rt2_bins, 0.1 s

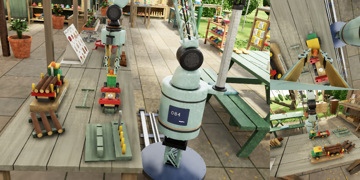R 175 -435 168, 0 0 -100, 3 100 0, 35. Base. Camera 1509 122 667, -88 -26 -40, -32 95 7

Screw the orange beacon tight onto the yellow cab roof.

0 128 128 128 128 128 159 205 128 128 128
